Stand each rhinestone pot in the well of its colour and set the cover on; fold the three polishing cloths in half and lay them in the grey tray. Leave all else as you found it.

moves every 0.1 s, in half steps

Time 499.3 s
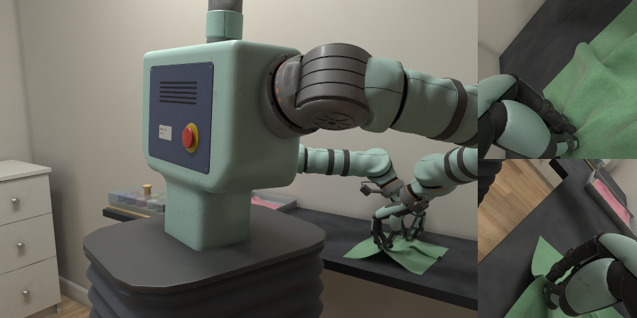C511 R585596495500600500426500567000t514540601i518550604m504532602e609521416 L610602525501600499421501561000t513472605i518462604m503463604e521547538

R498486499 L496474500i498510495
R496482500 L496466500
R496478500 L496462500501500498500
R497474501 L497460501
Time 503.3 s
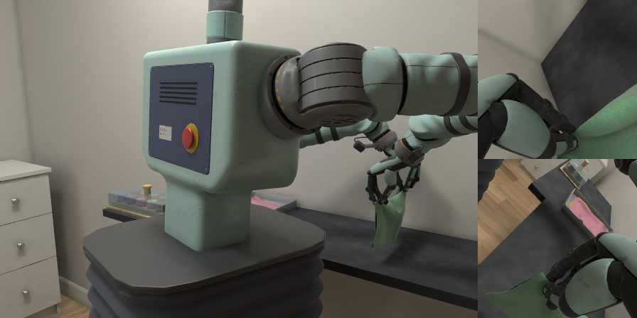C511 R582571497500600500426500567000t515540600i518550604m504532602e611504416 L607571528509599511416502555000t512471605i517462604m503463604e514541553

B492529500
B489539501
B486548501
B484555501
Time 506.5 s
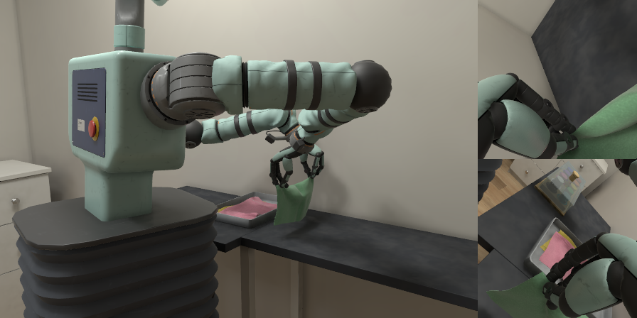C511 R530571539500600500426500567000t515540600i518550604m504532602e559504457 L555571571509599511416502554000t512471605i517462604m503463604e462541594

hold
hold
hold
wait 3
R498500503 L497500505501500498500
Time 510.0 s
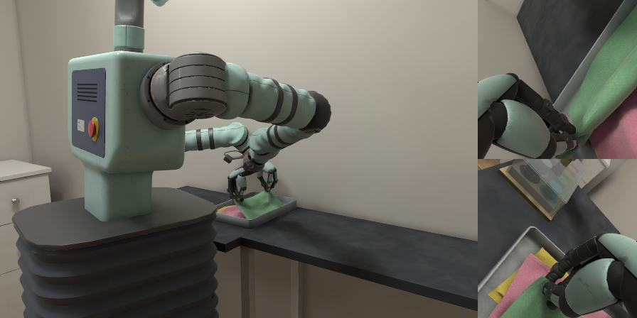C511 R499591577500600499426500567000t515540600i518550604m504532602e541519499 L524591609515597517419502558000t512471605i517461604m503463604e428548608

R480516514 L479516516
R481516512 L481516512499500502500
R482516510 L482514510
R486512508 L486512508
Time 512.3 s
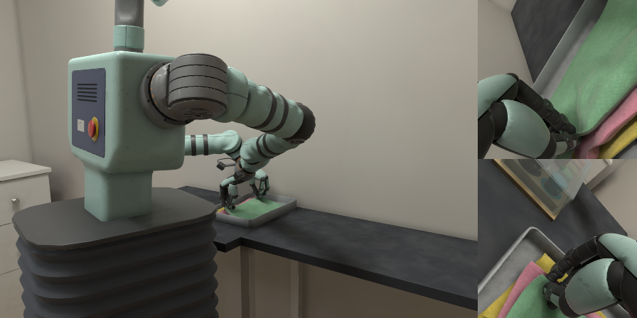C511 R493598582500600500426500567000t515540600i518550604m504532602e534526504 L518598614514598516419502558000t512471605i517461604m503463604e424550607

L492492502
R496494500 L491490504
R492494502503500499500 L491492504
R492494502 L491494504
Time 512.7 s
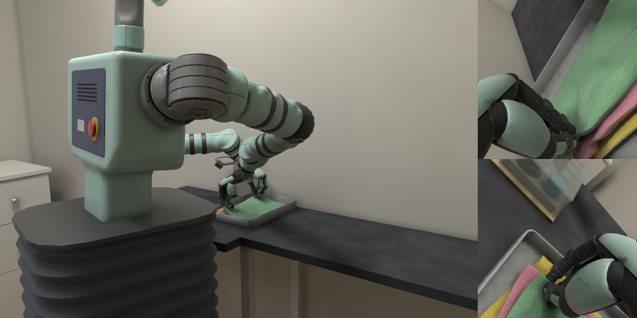C511 R492597582500600500426500567000t515540600i518550604m504532602e533525505 L516597615514598516419502558000t512471605i517461604m503463604e422549608

R494494499 L491494504
R497496498 L492496502
R498496499 L493496500
hold
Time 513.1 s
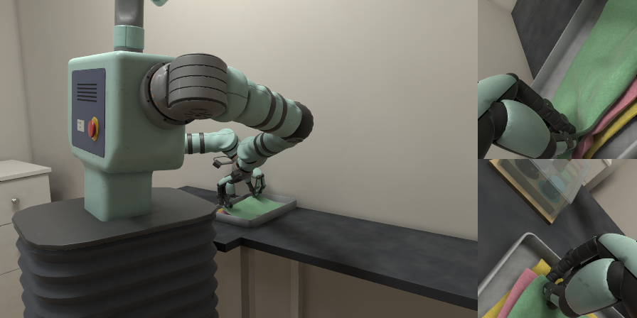C511 R491597583500600501426500567000t515540600i518550604m504532602e533525505 L514596616514598516419502558000t512471605i517461604m503463604e420549609

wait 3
Rt500502499i500495498m500502501 Lt502485494i499509496m501501499
Rt499495502i500499500m499510503 Lt501492497i500499499m501494500
Rt498487504i500503501m499519504 Lt501501499i501489501m500487501
Rt498484504i500504501m499520503 Lt501504500i501486501m500485501
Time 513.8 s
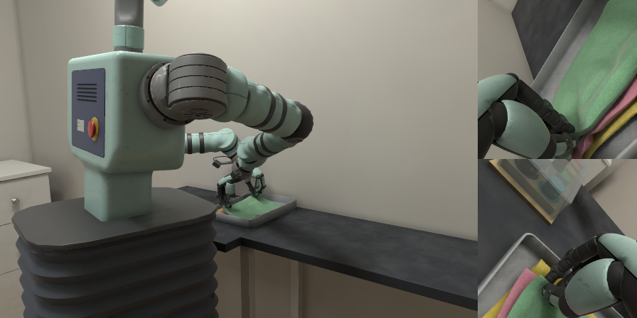C511 R491597583500600501426500567000t515539601i518550605m504536603e533525505 L514596616514598516419502558000t512471604i517460605m503460604e420549609

Rt498486503i500504501m500515502 Lt501506501i501488500m500487501
Rt499493501m500507500 Li500491500m500494501
Ri500501500 Lt500502500i500496500m500498500
Li500499500
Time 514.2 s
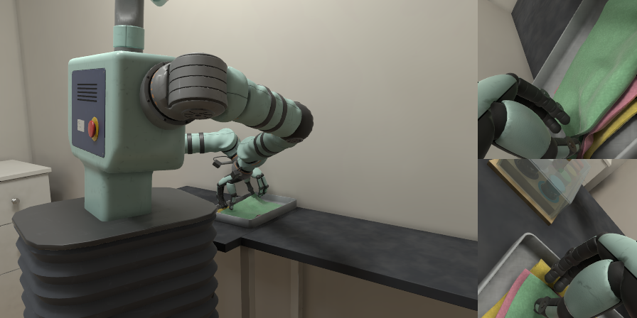C511 R491597583500600501426500567018t512524605i518554606m503554605e533525505 L514596616514598516419502558017t513475605i518446605m503446605e420549609

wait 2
R498498496
R497498498 L498498499
R496498500
R496500500 L496498500
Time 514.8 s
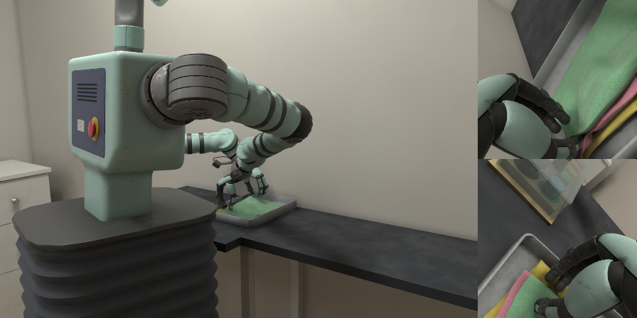C511 R490597583500600501426500567018t512524605i518554605m503554605e532525506 L514597617514598516419502558016t513475604i518446605m503446605e420549609

R496500500 L496498500
R494498503 L495498501
R492496502 L494496503
R492494502 L494494503
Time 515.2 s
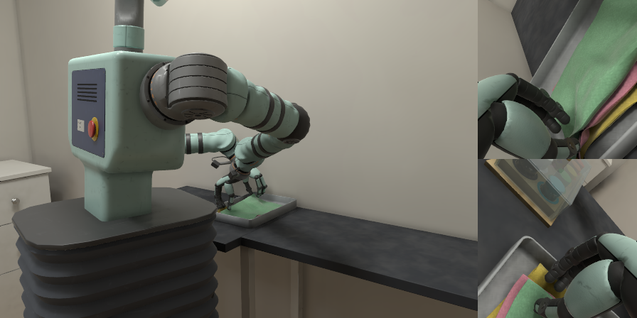C511 R489597584500600500426500567018t512524605i518554605m503554605e531526507 L513597618514598516419502558016t513475604i518446605m503446605e419549609

R494490503 L495490501
R495486501 L496486500
R496480500 L498480499
R496474500 L498474499
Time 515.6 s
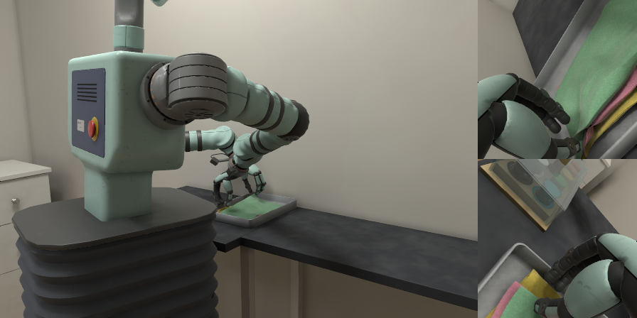C511 R488595585500600501426500567018t512524605i518554605m503554605e531524507 L512594618514598516419502558016t513475604i518446605m503446605e418548610

R498468499e504474505 L496468495
R499460497 L490460489
R499456497 L488456486
R499456497 L487456483
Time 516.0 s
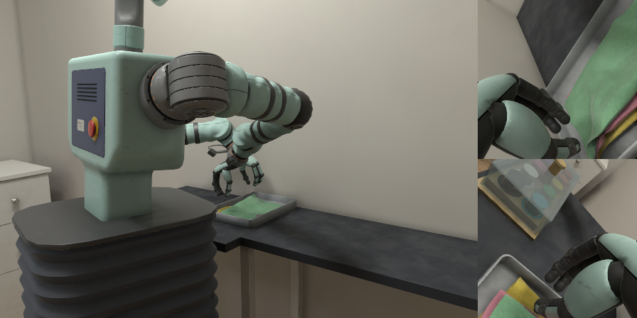C511 R488586586500600501426500567018t512524605i518554605m503554605e532518508 L510586616514598516419502558016t513475604i518446605m503446605e416544612

R499460497 L489460484
R499466497 L491466488e495492504
R499472497 L494472490
R499480497 L496480491
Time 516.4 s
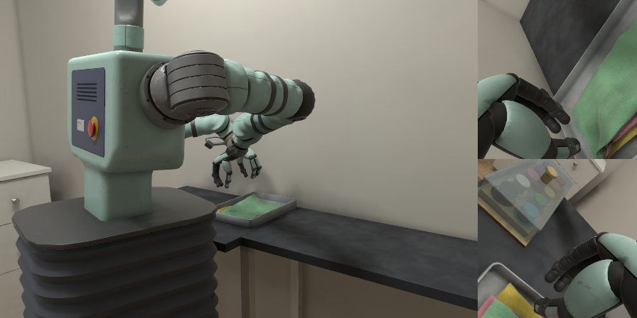C511 R488580586500600501426500567018t512524605i518554605m503554605e534513508 L509580614514598516419502558016t513475604i518446605m503446605e413542613

R499488497 L497488494
hold
R500496496
L499496497
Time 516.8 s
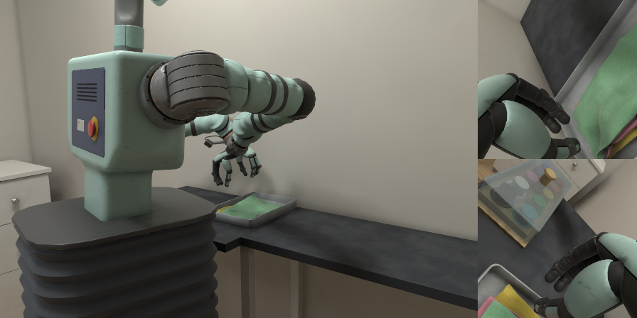C511 R488579585500600501426500567018t512524605i518554605m503554605e534512508 L508579614514598516419502558016t513475604i518446605m503446605e413541614

hold
L499498497t500505500i500495500m500495500
L501502498
L504508498
L505512499i500498500m500498500
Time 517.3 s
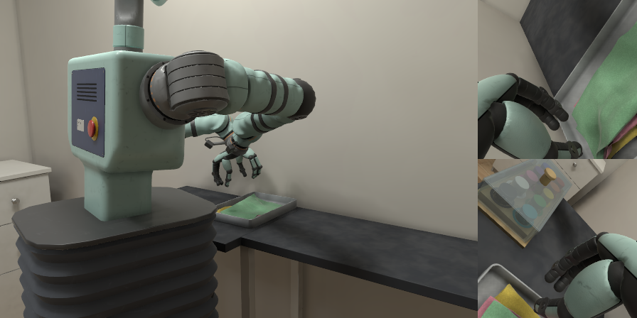C511 R488579585500600501426500567018t512524605i518554605m503554605e534512508 L509580614514598516419502558025t513479604i518442605m503442605e414542613

L506516501
L508522502
L509526501
L509530501500500500500
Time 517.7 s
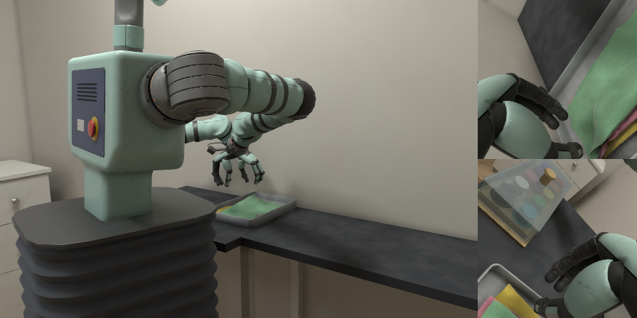C511 R488579585500600501426500567018t512524605i518554605m503554605e534512508 L511585615514598516419502558026t513480604i518441605m503441605e416545612

L509532501
L506530501
L503524499
L502518497
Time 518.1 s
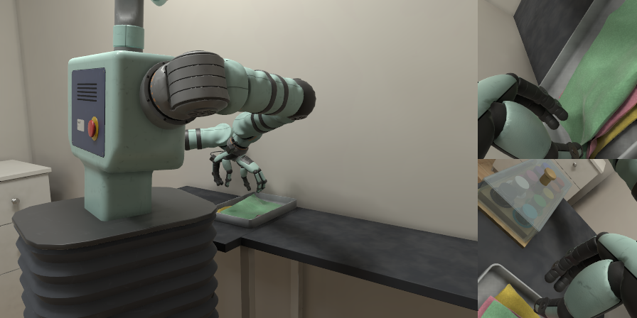C511 R488579585500600501426500567018t512524605i518554605m503554605e534512508 L512593616514598515419502558026t513480604i518441605m503441605e418548610

L501514498
L499510497
L499506497
hold
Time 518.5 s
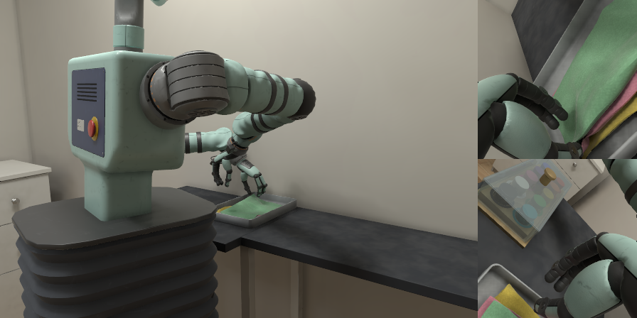C511 R488579585500600501426500567018t512524605i518554605m503554605e534512508 L512596616514598516419502558026t513480604i518441605m503441605e418549609

hold
hold
L498498499
L495500501t500495500i500503500m500501500
L495502501t500498500i500502500m500502500
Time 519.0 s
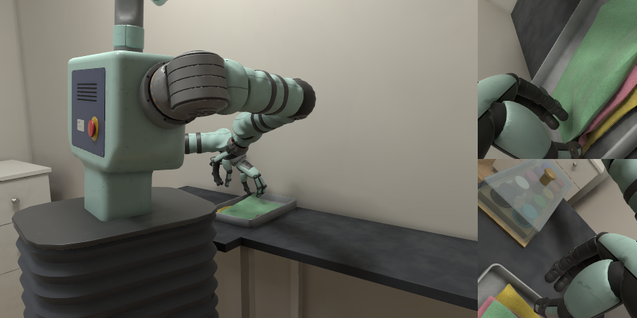C511 R488579585500600501426500567018t512524605i518554605m503554605e534512508 L512596616514598516419502558024t513478604i518442605m503441605e418549609

L496504500t500498500m500501500
L498504499t501493498i500504499m500503499
L499504497t500499500i500501500m501500500
L499502497t500496499i500503499m500501500
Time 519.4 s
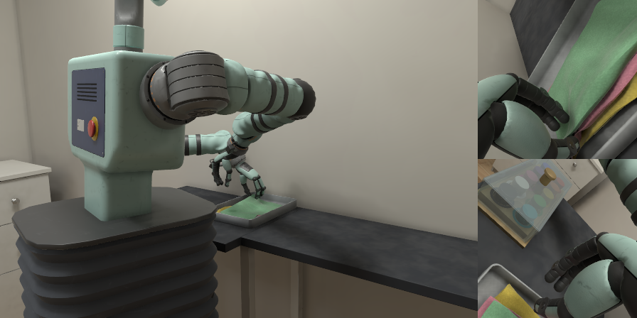C511 R488579585500600501426500567018t512524605i518554605m503554605e534512508 L512598616514598516419502558018t513474604i518445605m504443605e418550608

Lt500493499i500505499m500503500
Lt500503501i500499501m500501501
Lt500500501i500500501m500501500
Lt499506501i500497501
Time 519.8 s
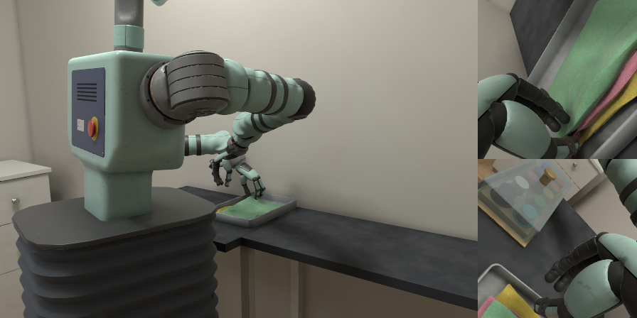C511 R488579585500600501426500567018t512524605i518554605m503554605e534512508 L512598616514598516419502558016t513474604i518446605m504445605e418550608

hold
Lt500503500
Lt500497500i500503500m500502500
L502498497t500495500i500505500m500504500
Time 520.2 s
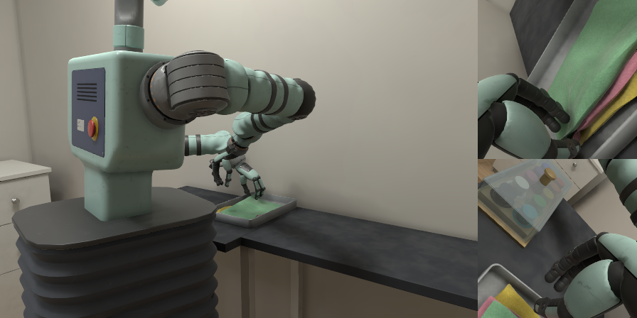C511 R488579585500600501426500567018t512524605i518554605m503554605e534512508 L512598616514598516419502558017t513475604i518446606m504446605e418550608

L502498497503498499500i500506500
L503496495t500496500i500506500m500504500
L503496495500500500500t500496500i500506500m500504500
L503496495t500496500i500506499m500504500
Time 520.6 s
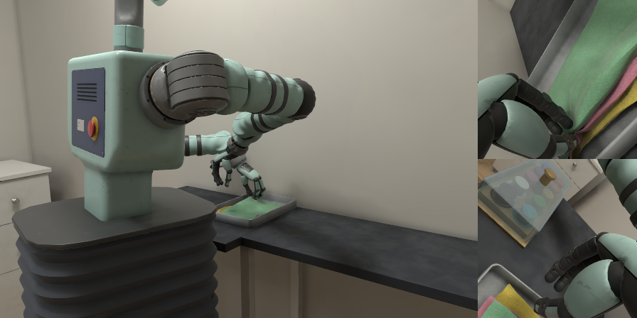C511 R488579585500600501426500567018t512524605i518554605m503554605e534512508 L512598616514598516418502558005t513470604i518453606m504451605e418550608

L503498495t500496500i500506499m500504500
L503498495t500496500i500506499m500504500
Lt500496500m500504500
L500496496t500495500i500505499m500505500
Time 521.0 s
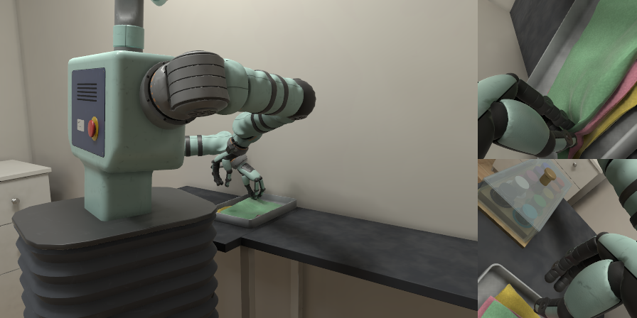C511 R488579585500600501426500567018t512524605i518554605m503554605e534512508 L513599616514598516418502558000t513468605i518457606m504455605e419550608

Lt500493499m500505500
Lt500492499m500505500
Lt500494499i499503499m500501500
Lt501489497i498507498m500503499
Lt502484494i498511495m500505497
Lt502481493i498513495
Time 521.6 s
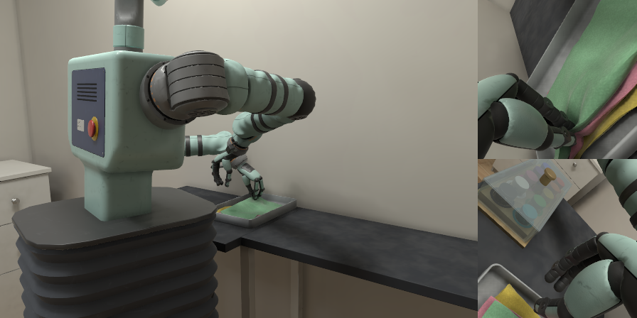C511 R488579585500600501426500567018t512524605i518554605m503554605e534512508 L513599615514598516418502558000t512467606i518457606m503458606e419550608

Lm501506497
hold
hold
hold
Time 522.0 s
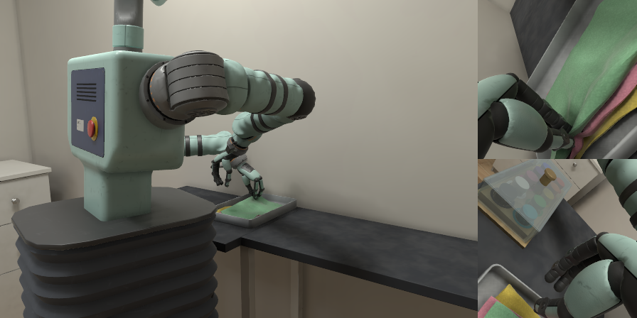C511 R488579585500600501426500567018t512524605i518554605m503554605e534512508 L513598615514598516418502558000t509468606i515459605m504458606e419551608

hold
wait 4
L499496497
Lt504478492i502513494m500506496
L499494497
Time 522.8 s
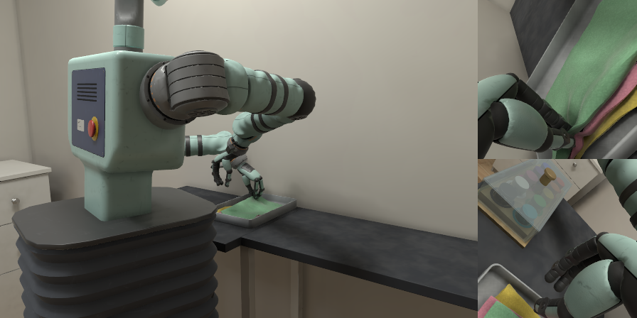C511 R488579585500600501426500567018t512524605i518554605m503554605e534512508 L513598616514598516418502558000t510468606i515458605m504458606e419550608

L499490497t504477491
L499488497i500514494
L500486496
L501484494m501506497
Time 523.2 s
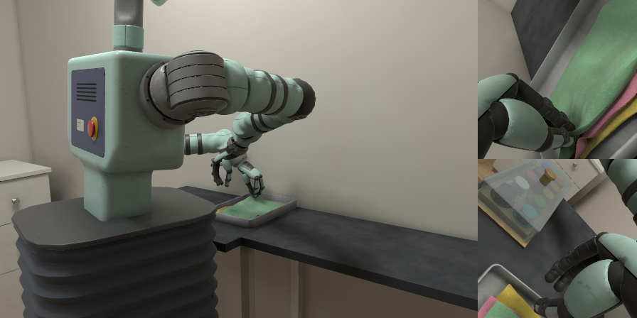C511 R488579585500600501426500567018t512524605i518554605m503554605e534512508 L513597615514598516418502558000t511467605i518459605m503458605e419550608

L503480495
L502480492t504479492
L502480492
L502482492
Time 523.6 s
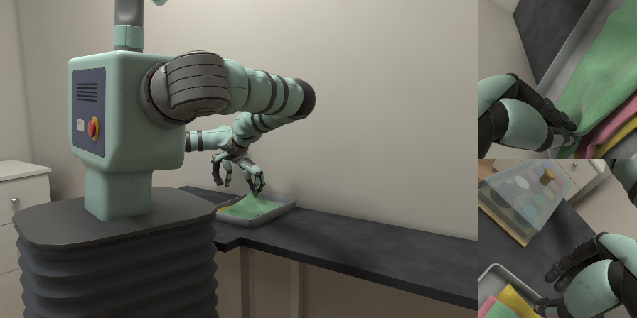C511 R488579585500600501426500567018t512524605i518554605m503554605e534512508 L514593614514598516418502558000t511466605i519460605m504458605e419548609

L501486494
L500488496
L500490496
hold
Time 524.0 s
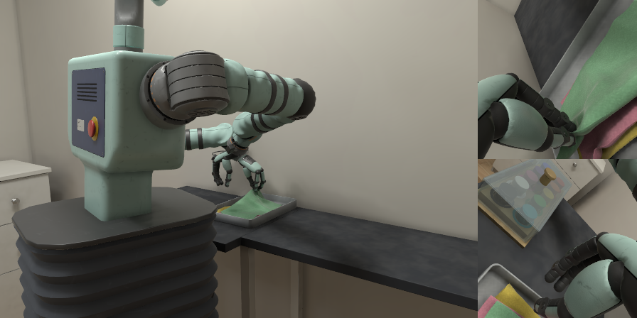C511 R488579585500600501426500567018t512524605i518554605m503554605e534512508 L514591614514598516418502558000t511466605i519460605m504458605e419548610

hold
R501502498i500501500m500501500 L500494496
R504506498t500496500i500505500m500505500 L501490494
R506512497 L504486493
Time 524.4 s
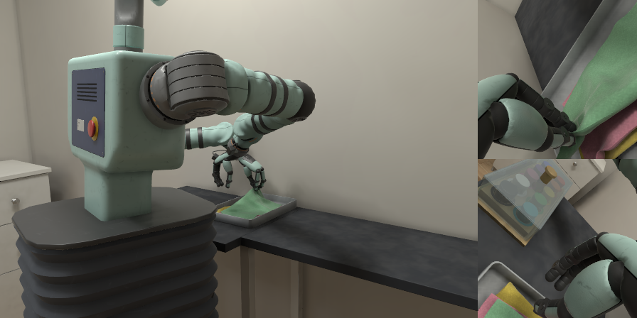C511 R489581586500600501426500567022t512522605i518557605m503557605e534513508 L514590613514598516418502558000t511466605i519460605m504458605e419547610

R509518496 L505482491500502500500
R511524497i500501500 L504480489
R514528499498500499500 L504476486
R513530498 L504474486
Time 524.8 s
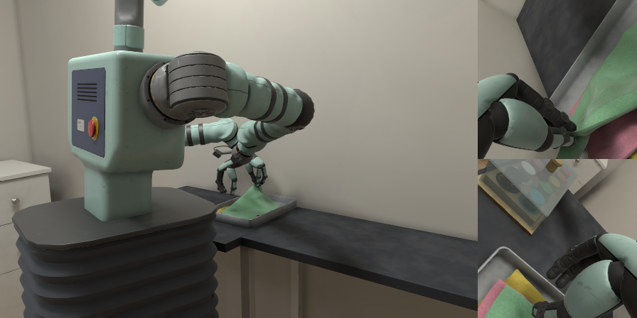C511 R491587586500600500426500567026t512520605i518559605m503559605e533518507 L516586611514598516419502558000t511466605i519460605m504458605e420546611

R511530497 L506474485
R509528496 L507474483
R505526496 L507476481
R502520497 L504480481
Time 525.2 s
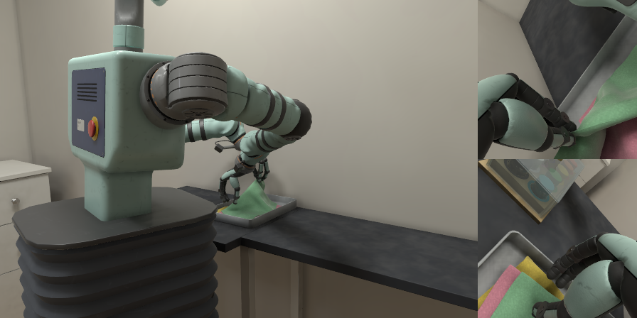C511 R493594586500600499426501567026t512520605i518559605m503559605e532524506 L517581608514598516419502558000t511466605i519460605m504458605e421544612

R501516498 L505482484
R501512498 L504486486
R501508498 L502488489
R499502497 L501492494
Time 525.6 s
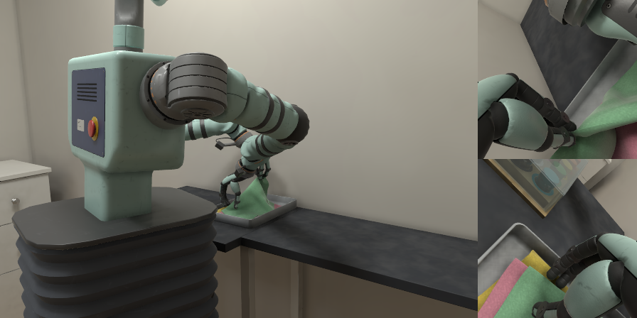C511 R494597586500600500426501567026t512520605i518559605m503559605e530527506 L518579606514598516419502558000t511466605i519460605m504458605e422543612

hold
hold
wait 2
R498498499502502501500t501505500i500495500m500496500
R497502501m500495500
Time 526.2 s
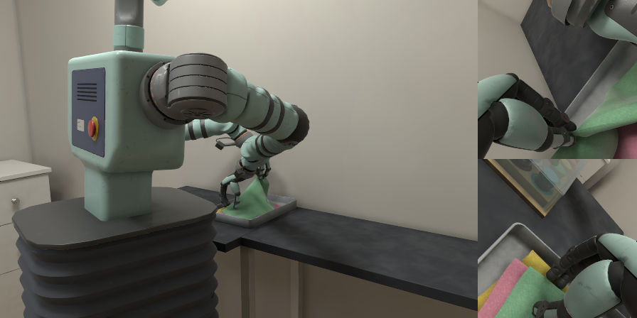C511 R493597586500600500427500568022t512522605i518557606m503557605e530527506 L518579606514598516419502558000t511466605i519460605m504458605e422543612

R497502501t500505500i500494500m500495500
R497500501t500504500i500494500m500495500
Rt500504500i500494500m500495500
R498498496t500504500i500494500m500495500
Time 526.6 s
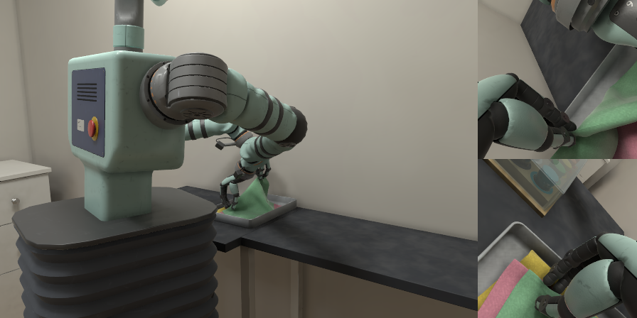C511 R493598587500600500427500568011t513527605i518550606m503551605e529528507 L518579606514598516419502558000t511466605i519460605m504458605e422543612

Rt500505500i500494500m500495500
Rt500505500i500494500m500495500
Rt500505500i500493499m500495500
Rt500505500i500493498m500495500
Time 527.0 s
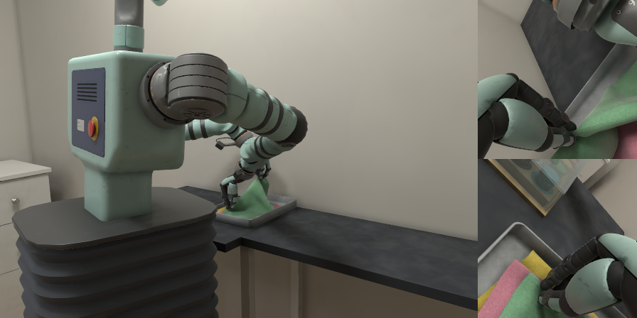C511 R493598587500600500427500568000t513533605i518543606m503545605e529528507 L518579606514598516419502558000t511466605i519460605m504458605e422543612

Rt500505500i500494498m500495500
Rt500506500m500495500
Rt500507499m500495500
Ri499499499m500498499
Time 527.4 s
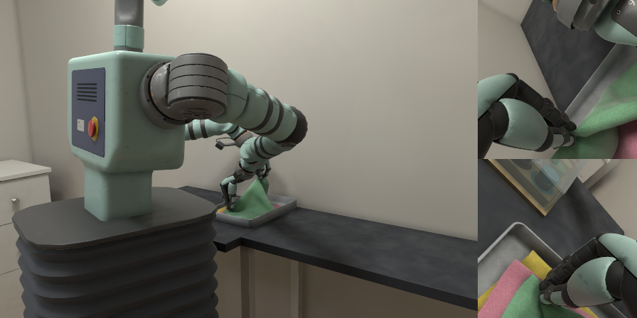C511 R493598587500600500427500568000t512534606i519542605m503541606e529528507 L518579606514598516419502558000t511466605i519460605m504458605e422543612

Rt501511496i499495498m501496498
Rt502516494i498491497m501495497
Rt502517494i498489496m501494497
hold
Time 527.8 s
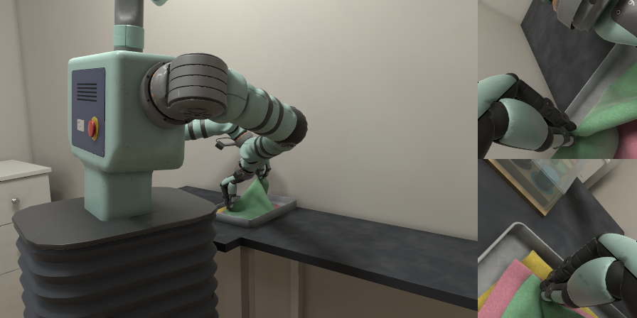C511 R493598587500600500427500568000t513537605i517543606m504541606e529528507 L518579606514598516419502558000t511466605i519460605m504458605e422543612

hold
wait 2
R499494497t502519493i500488495m500494497
R499492497t502519492m500494496
R500488496
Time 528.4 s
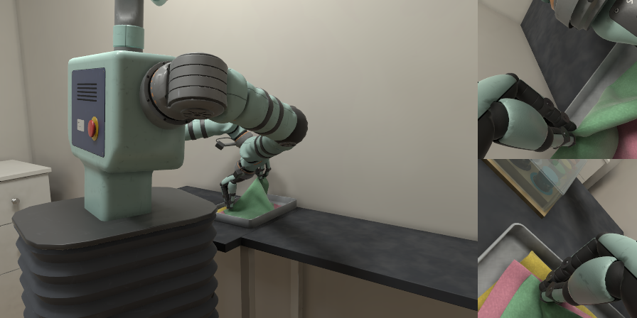C511 R493597587500600500427500568000t512537605i518541605m504541606e530527507 L518579606514598516419502558000t511466605i519460605m504458605e422543612

R501486494500498500500t502520492i498487494m500492496e503488502
R500484493
R500486493
R500488496m502494497
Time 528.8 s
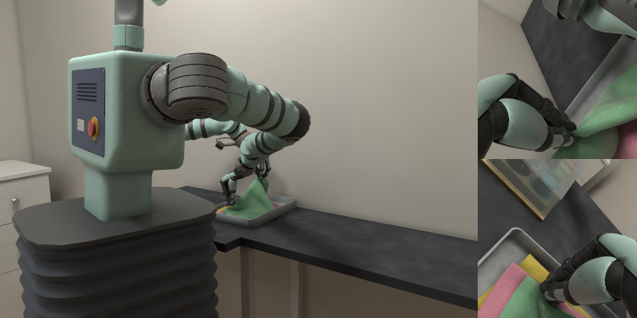C511 R493595586500600500426500567000t510539604i518541605m502538605e531525507 L518579606514598516419502558000t511466605i519460605m504458605e422543612

R500490496
hold
hold
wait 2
Rt501498500i500499500m499504500
